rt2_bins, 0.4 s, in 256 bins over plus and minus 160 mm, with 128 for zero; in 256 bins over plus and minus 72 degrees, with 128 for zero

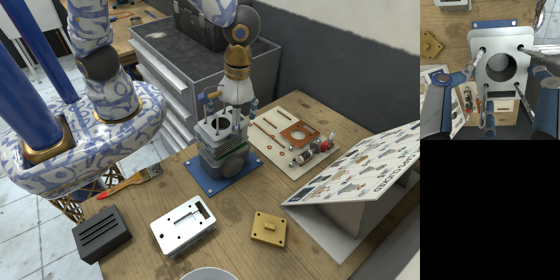R 284 -325 191, -6 -1 -100, 54 84 -4, 103, tips 0 -36 148, 55 49 145, -60 35 147. Base. Camera -11 -678 622, 36 58 -73, 82 -57 -4

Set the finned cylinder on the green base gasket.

0 129 128 122 128 128 128 97 128 128 128 128 128 128 128 128 128 128 128 128
